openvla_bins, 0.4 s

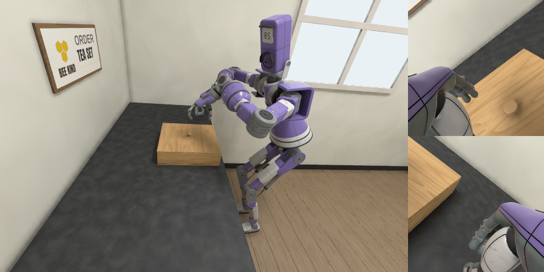R 7 -204 1355, -10 86 49, -99 -2 -16, 21, tips 15 29 124, 21 65 126, 4 66 125, -12 66 121. L -18 -100 1017, -10 87 49, 99 6 9, 84, tips 15 2 124, 23 -97 125, 6 -97 125, -10 -40 66. Base. Camera 648, 10 -87 -49

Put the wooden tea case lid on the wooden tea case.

128 128 128 128 128 128 57 128 128 128 128 128 128 128 128 128 128 128 128 141 130 119 128 128 128 224 128 128 128 128 128 128 128 128 128 128 128 128 128 128 128
